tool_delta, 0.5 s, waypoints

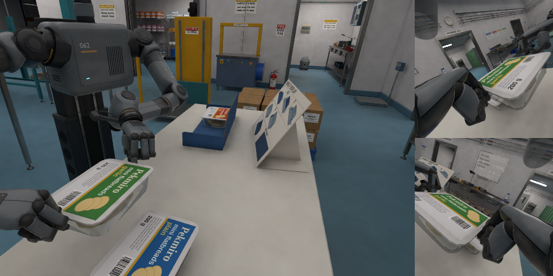R -254 330 320, 40 88 27, 92 -40 -6, 0, tips 24 44 81, 23 46 123, 6 44 75, -13 41 67. L -175 330 529, 11 87 -49, -61 45 66, 0, tips 24 -43 81, 23 -47 124, 6 -44 75, -13 -40 67. Base. Camera 476, 1 42 91, 100 -3 0

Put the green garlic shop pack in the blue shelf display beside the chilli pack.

R547597504500500499500t500501500i501508503m500500500r500499501 L430449451500500499500t501499500i501492502m500500500r500500500 B500500500
